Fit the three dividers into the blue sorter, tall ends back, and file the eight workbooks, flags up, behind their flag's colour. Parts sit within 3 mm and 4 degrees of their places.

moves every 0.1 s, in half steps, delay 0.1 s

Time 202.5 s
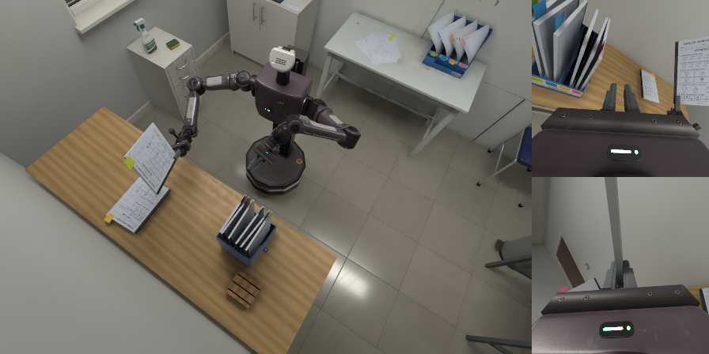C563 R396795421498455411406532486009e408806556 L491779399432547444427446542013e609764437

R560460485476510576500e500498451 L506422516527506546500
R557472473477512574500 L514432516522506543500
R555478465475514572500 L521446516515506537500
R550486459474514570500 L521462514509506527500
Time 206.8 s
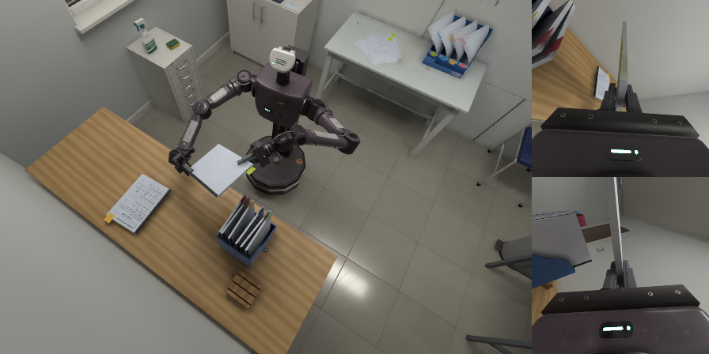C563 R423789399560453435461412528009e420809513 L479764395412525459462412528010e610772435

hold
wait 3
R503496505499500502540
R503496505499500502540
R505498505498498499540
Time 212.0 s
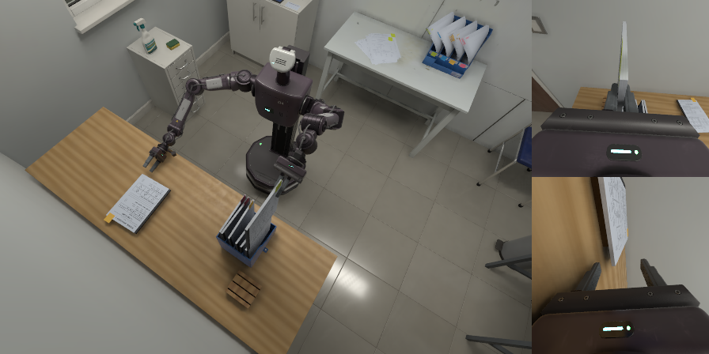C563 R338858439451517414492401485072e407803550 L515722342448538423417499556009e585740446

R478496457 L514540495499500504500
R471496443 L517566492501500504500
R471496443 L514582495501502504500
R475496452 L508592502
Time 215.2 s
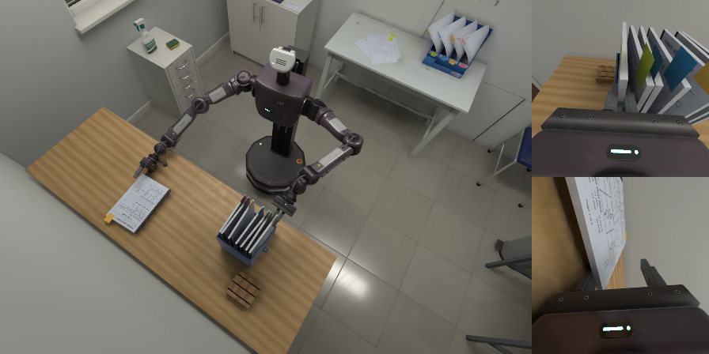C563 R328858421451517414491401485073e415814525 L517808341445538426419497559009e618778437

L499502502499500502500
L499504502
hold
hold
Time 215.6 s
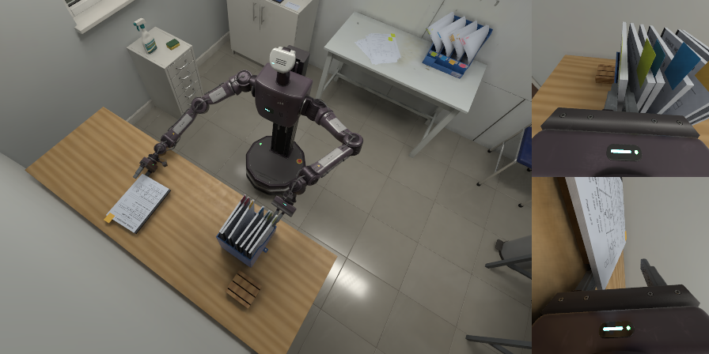C563 R328858421451517414491401485073e415814525 L517810341445537425419497558009e618778437

L501498502498500501500
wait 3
R503496503500500500460 L502498501500500500510
R503496503500500500460 L502498501500500500504
R503496503500500500460
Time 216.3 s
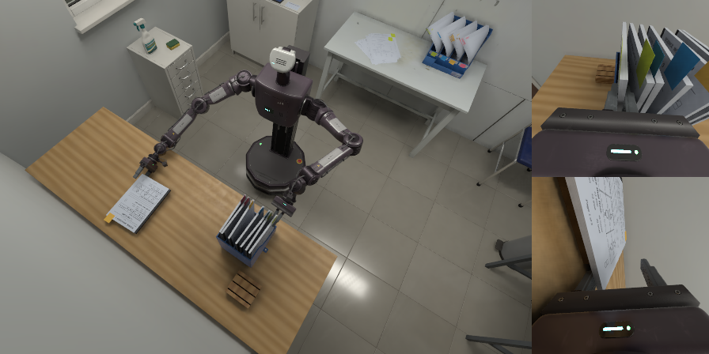C563 R328858421451517414491401485073e415814525 L517810341445538425419497558009e618778437

hold
hold
R503494503499500502460
R505494503499500502460
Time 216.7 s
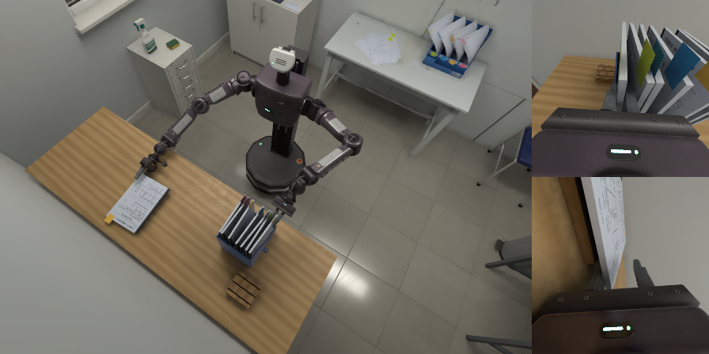C563 R328858421451517414491401485039e415814525 L517810341445537425419497558013e618778437

R505494503500500500467
hold
hold
hold
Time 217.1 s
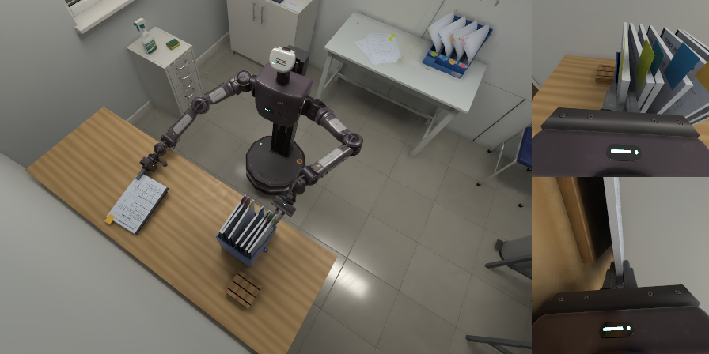C563 R327857421451516414492401487009e415814525 L517810341445537425419497558013e618778437

hold
L503496503
L506490508502500501500
L508480510502500499500
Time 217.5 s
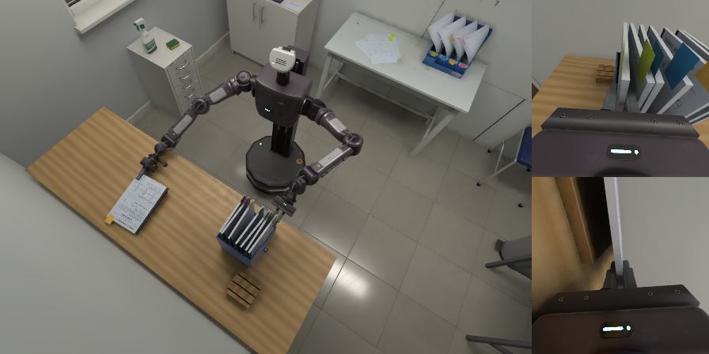C563 R328858421451514414493401488009e416815524 L517809341445538425419497558013e618778437

L509472513
L509466515
L509466515
L509470515
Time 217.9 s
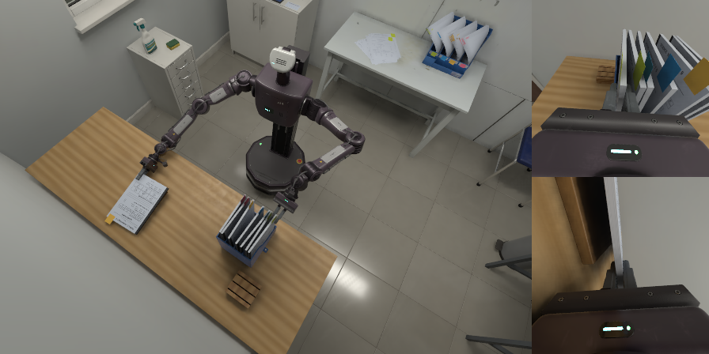C563 R328858421451514414493401488009e416815524 L519803344445539426419497558013e620777439

L502484515
L499494512
L498498508
hold
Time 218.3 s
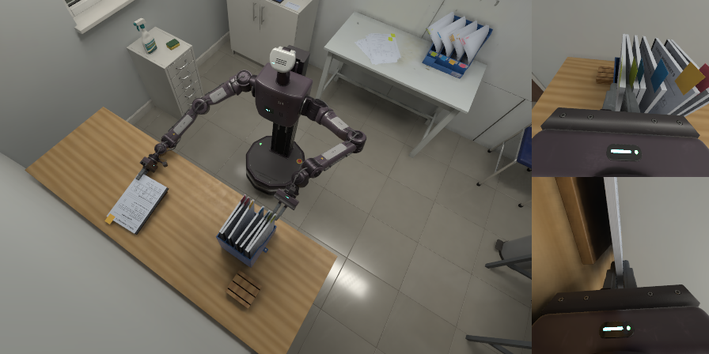C563 R328858421451514414493401488009e416815524 L519801346445539426419497558013e621776440

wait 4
L501500502
hold
hold
hold
R503476503498498501500
R503448503488498505500 L503500503
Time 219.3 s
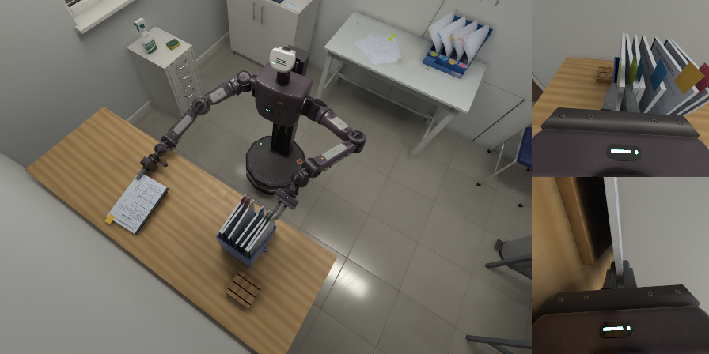C563 R328858421451514414493401488009e416815524 L519801346445539426419497558013e621776440

R508408502476496506500 L511498515
R516384502461494500500 L522496528
R537374501449486481500 L528494536
R552374499444476463500 L529494539502500501500
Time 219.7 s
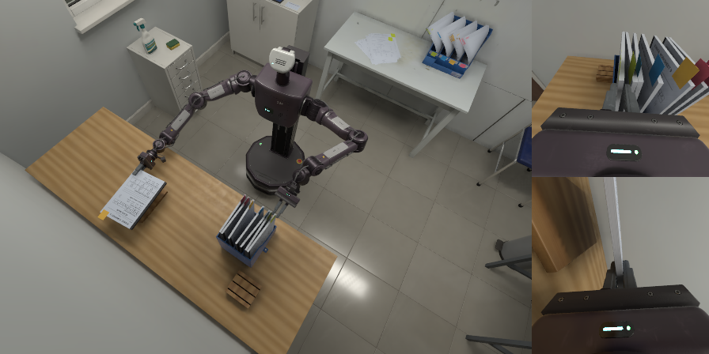C563 R330840421455498411493400506009e412810530 L521801350445539426419497558013e624777441

R560380499444470452500 L526486550506502500500
R564392500448466447500 L518470556513502497500
R570400502452460444500 L483442549530500497500e466448487
R571410504457456443500 L446418540546500498500
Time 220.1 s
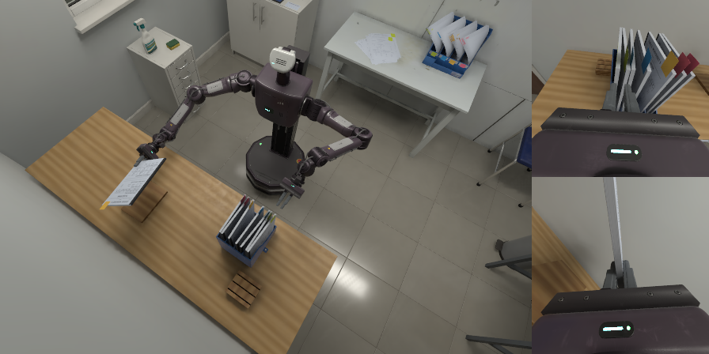C563 R343815420472475407453419536009e409807539 L526796360445545430419493559013e630778446

R573424506462454440500 L422410538550498505500
R577434506466450440500 L413416541550494513500
R585438508470448439500 L416424546547492525500
R593442508475444438500 L422432552541490533500
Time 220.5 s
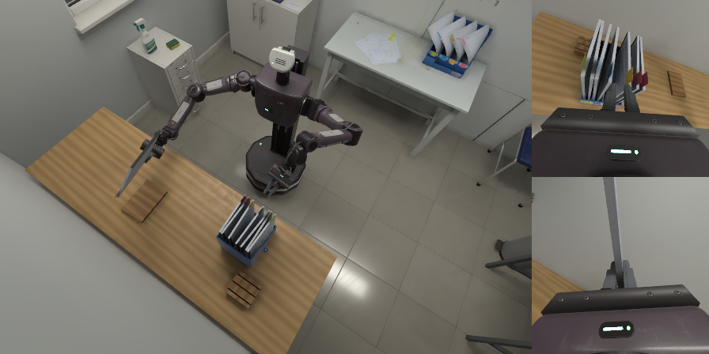C563 R357802421489460409416454530009e408808544 L510780367444563447419472552013e611761439

R597450509483440440500 L437442560533488540500
R600456512487438439500 L447450569528488544500
R602466512493436438500 L465458578520492551500e539534500
R607472511497434439500e501510502 L482464586511494552500
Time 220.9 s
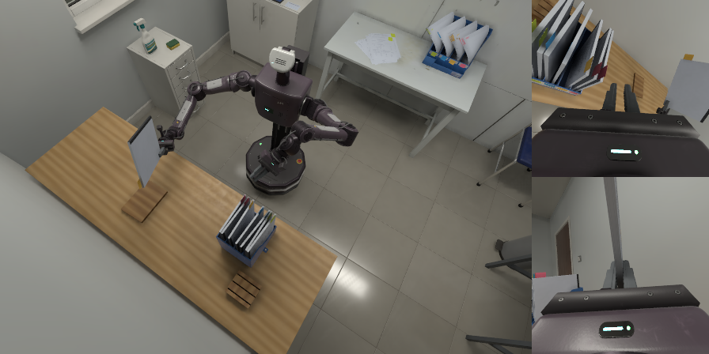C563 R380791423508448415401508485009e408810549 L493766383428555459432434531013e605760438

R611478510503432441500e501508502 L502470587504496547500
R613482511507432442500e503510503 L515478578500498539500
R614486513512432445500 L515486560497500528500
R616490514518432447500 L512492540497502518500
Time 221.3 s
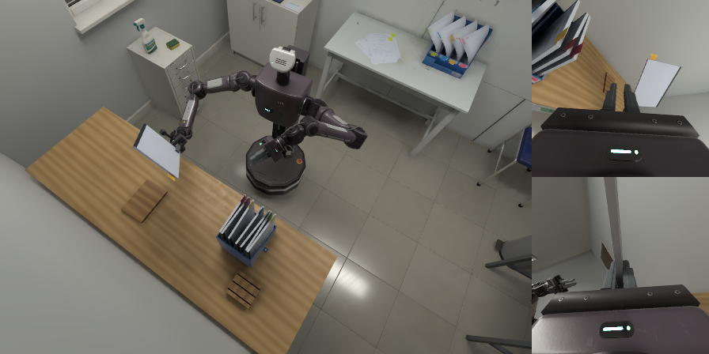C563 R403787425525444421435550443009e409811552 L494760400415531458456414527013e619769440

R618492514524432448500 L507494520499502510500
R621492513527432451500 L504496509
R623494513530434454500
R618492514531438459500
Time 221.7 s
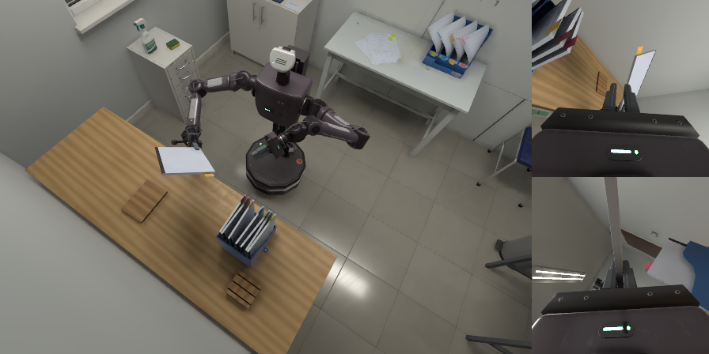C563 R429786428543447427493579439009e409811556 L495759404413525458462412528013e624773442

R606492513529446466500
R590490511525456474500e498500483
R564492508519470482500
R540492506511480488500
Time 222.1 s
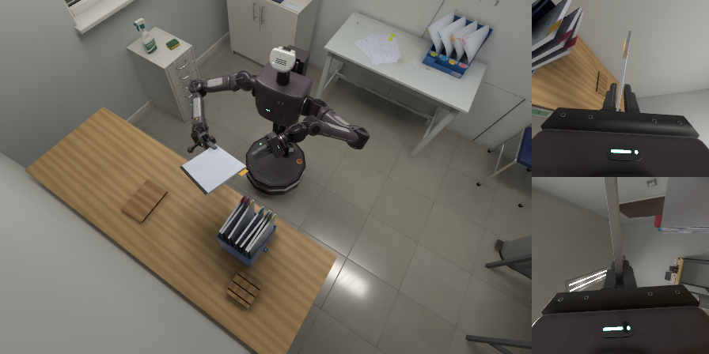C563 R451786429558453433533588467009e409811555 L495759404413525458462412528013e623773442

R519492505503490495500
R507494504
hold
R501496504494500498500
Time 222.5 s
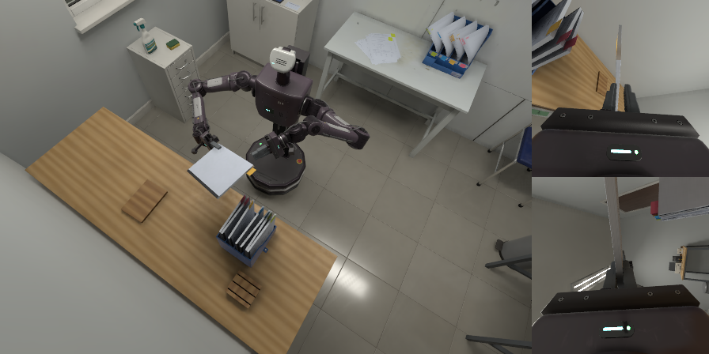C563 R455785430561455435538589474009e408810554 L495759404413525458461412528013e623773442

hold
R503496503
hold
hold
R501496504
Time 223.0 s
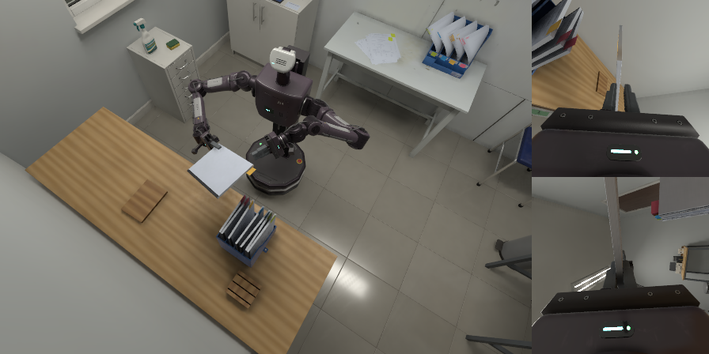C563 R455785430561454435538588473009e408810554 L495759404413525458461412528013e623773442

hold
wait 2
R501496502494500498500 L488506489502500501514
L472514474504500499500
L458518471504500499500
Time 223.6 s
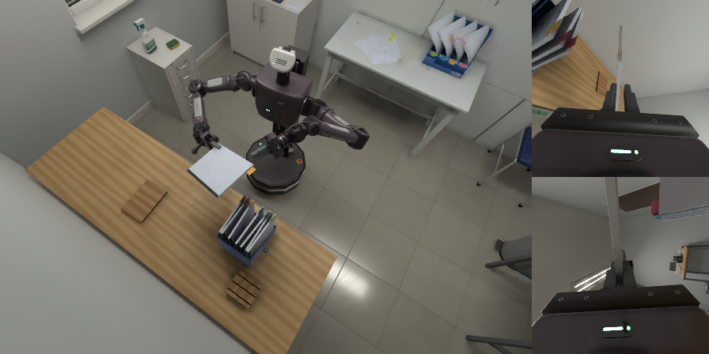C563 R455785430560454435539588473009e408811554 L494760403413525458462412528013e622773442

L452514477
R505494505494498500500 L455512482
L462508486
L474506489
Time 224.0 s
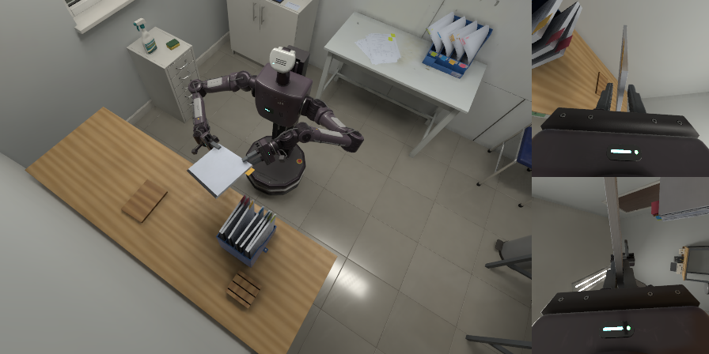C563 R454786430561453436539588473009e408811554 L484764397413527459461412526027e614772437

L485504494
hold
hold
hold
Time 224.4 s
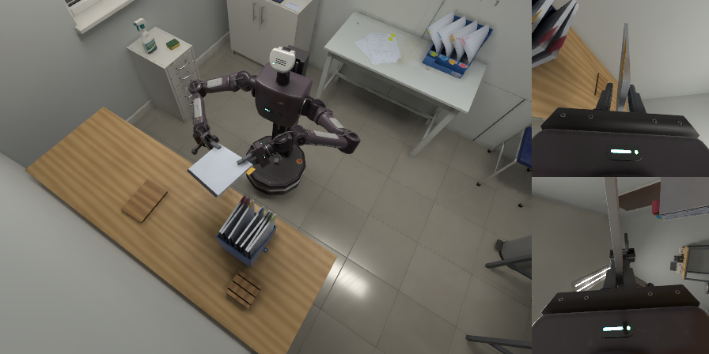C563 R454785430561453436539588472009e409811554 L480765395413526459461412526027e610772435

hold
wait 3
L503496503500500500473
hold
L501498502
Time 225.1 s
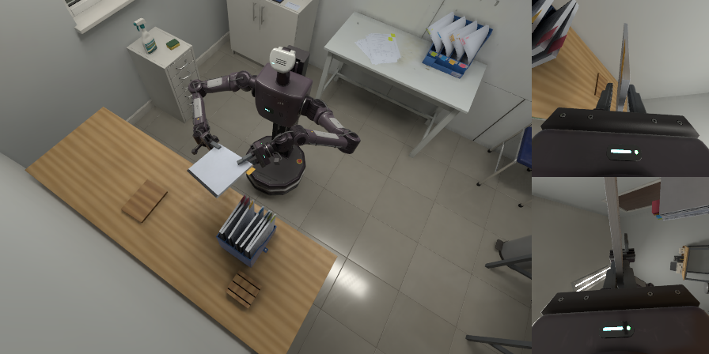C563 R454786430561453436539588473009e409811554 L480765395413526459461412526027e610772435

hold
hold
hold
hold
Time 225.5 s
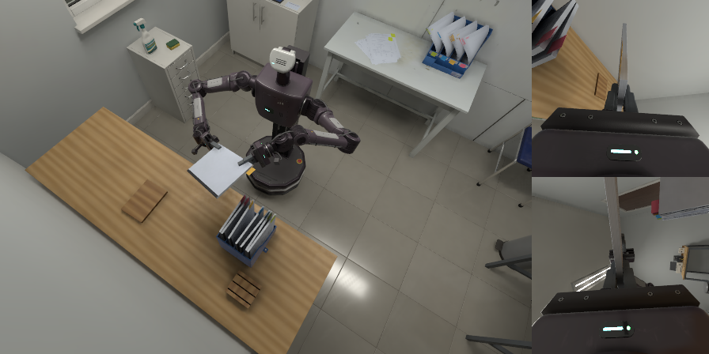C563 R455786430561454436539588473009e408811554 L480764395413526459461412526009e610772435

hold
R501496502498500499527
hold
hold
hold
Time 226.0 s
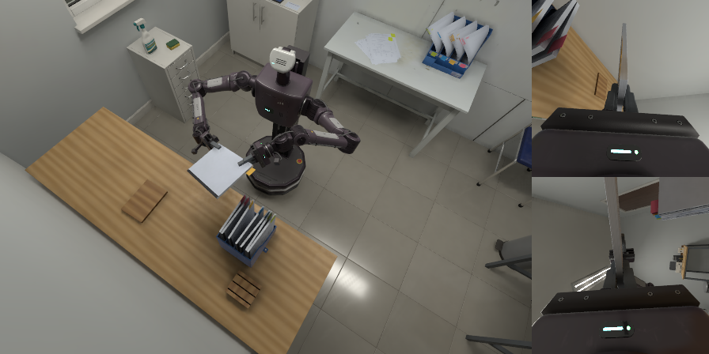C563 R454786430561454435539588474009e408810554 L480765395413527459461411525009e610772435

hold
hold
hold
hold
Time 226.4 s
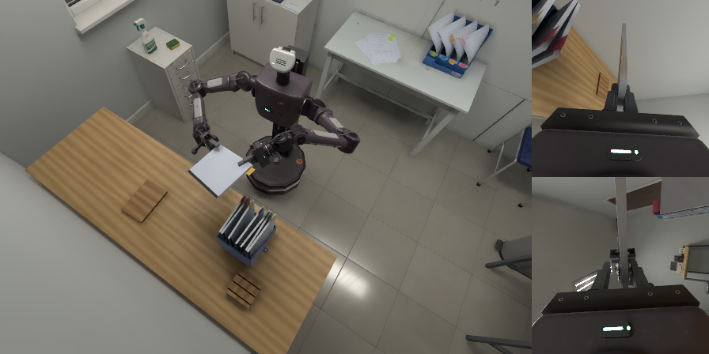C563 R454785430561453436539588472036e408811554 L480765395413528459459412526009e610771435

R496504509
R484514523
R467526541 L510486501495498503500
R452538556 L521472497486496496500
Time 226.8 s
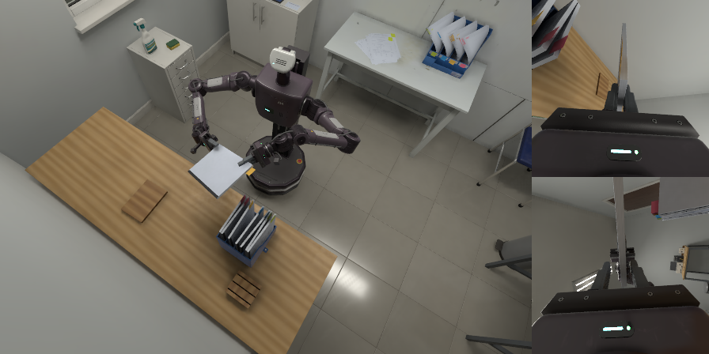C563 R452788433561453436539588472036e409811556 L480765395413528459460412526009e610771435

R444550566 L536452489476494490500e507474512
R441562567 L547432477467492483500e506462516
R448566559 L554414460462490478500e496456515
R456562549 L551402447459488473500e481450516
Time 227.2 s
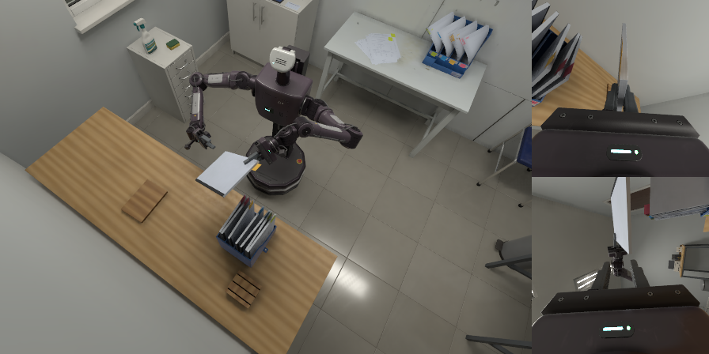C563 R439800447561453436539588472036e409809567 L488754391419530449447425540009e612765438

R468550537 L545398431458488471500e465442516
R479534526 L531398421461488467500e448438516
R488518513 L518408414464490464500e428434516
R496508507 L507424411467492460500e410438522
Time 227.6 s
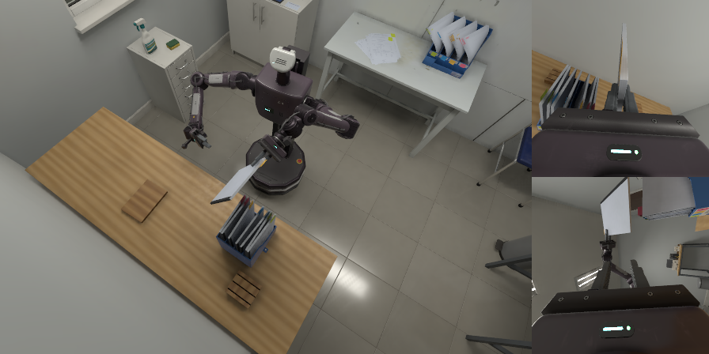C563 R432810454561453436539588472036e410810570 L496733374433533433426457552009e604751442

L500444421471494461500
L495462439476496465500
L497478456482498473500
L501488473488500482500
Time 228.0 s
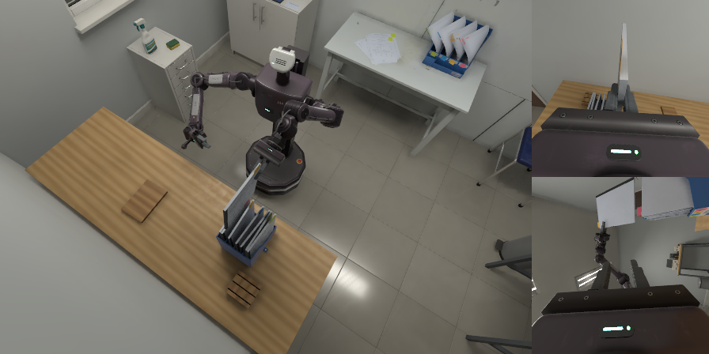C563 R432810454561453436539588472036e411811570 L495723359447538424417491555009e584739448

L504494486490500489500
L503496495
hold
hold
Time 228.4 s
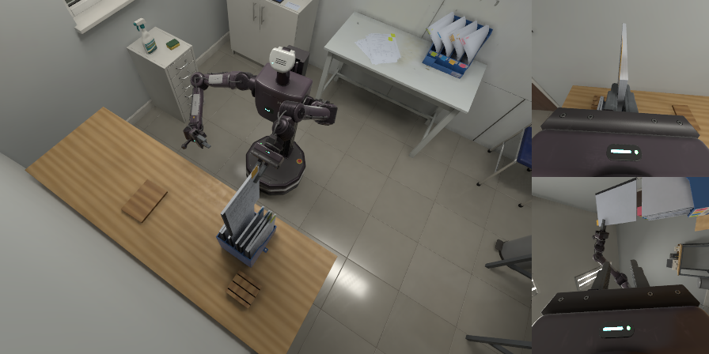C563 R432810454561453436539588472036e411811570 L495722355450539423416500555009e577737450

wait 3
L506496502
hold
hold
L504496501
hold
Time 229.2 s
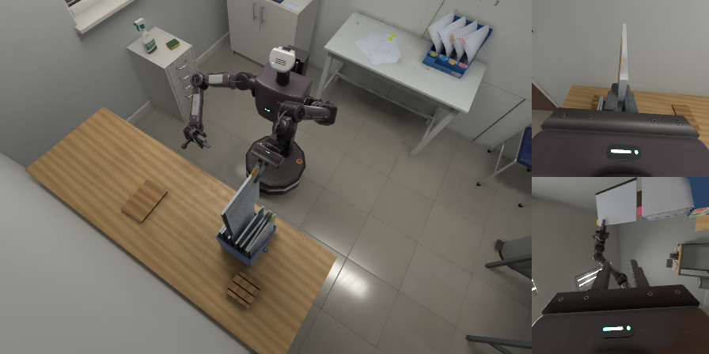C563 R432810454561453436539588472036e411811570 L495722355450539423416500555009e577737450

hold
L508518500497500503500
L511542499498498506500
L513566497498498506500
L508580500
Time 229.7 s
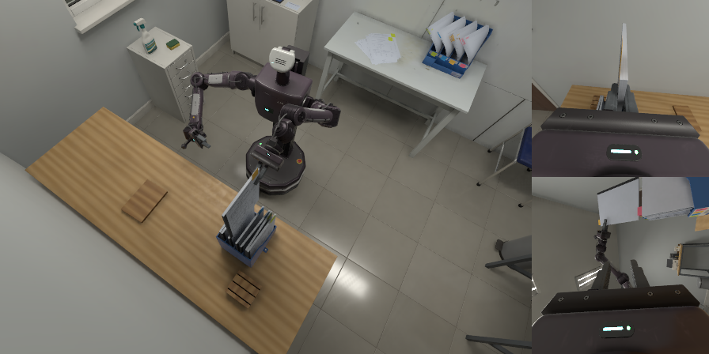C563 R432810454561453436539588472036e411811570 L496727355450538422416499554009e582740447

L503596503
L501602502499502502500
L501604502e541544478
L504604501e534540482
